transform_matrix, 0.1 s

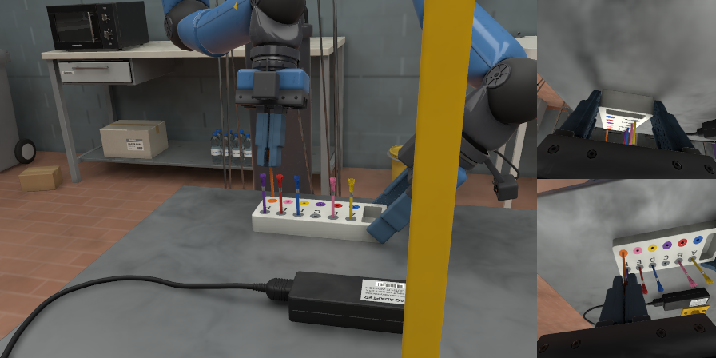R 487 -58 93, 35 -12 -93, 32 95 0, 6. L 553 89 22, -21 -60 -77, 94 -33 0, 70. Camera 1131 -83 312, -93 3 -36, 5 100 -5
right matrix: -0.881 0.323 0.345 0.487 0.300 0.946 -0.121 -0.058 -0.366 -0.003 -0.931 0.093; gripper: 0.006
left matrix: 0.254 0.945 -0.207 0.553 0.726 -0.328 -0.604 0.089 -0.639 0.003 -0.769 0.022; gripper: 0.070

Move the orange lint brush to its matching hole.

right matrix: -0.858 0.323 0.399 0.488 0.291 0.946 -0.141 -0.058 -0.423 -0.005 -0.906 0.093; gripper: 0.000
left matrix: 0.255 0.945 -0.206 0.553 0.726 -0.327 -0.605 0.088 -0.639 0.005 -0.770 0.021; gripper: 0.056
